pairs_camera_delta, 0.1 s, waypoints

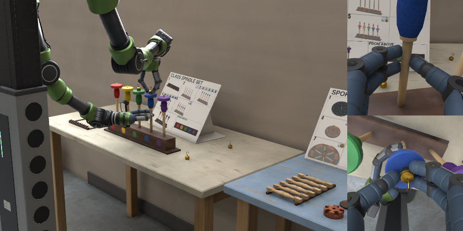R -106 -117 2249, 4 97 24, 89 7 -44, 12, tips 0 -15 144, 12 14 146, -12 15 146. L -110 -3 2275, 88 -14 46, 48 23 -85, 6, tips 0 13 145, 12 -11 146, -12 -11 147. Base. Camera 740, 0 -96 -26

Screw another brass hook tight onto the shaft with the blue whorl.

R: position x=-1 y=-1 z=+0 rotation rx=-0.1 ry=-28.0 rz=-7.1 grip=-2 thumb thumb_x=+0 thumb_y=+3 thumb_z=+0 index index_x=+0 index_y=-3 index_z=+0 middle middle_x=+0 middle_y=-3 middle_z=-1 | L: position x=+0 y=+0 z=+1 rotation rx=-0.1 ry=+6.8 rz=+2.4 grip=-6 thumb thumb_x=+0 thumb_y=-11 thumb_z=-5 index index_x=+0 index_y=+11 index_z=-5 middle middle_x=+0 middle_y=+10 middle_z=-4 | base forward=+0 left=+0 turn_left=+0.0
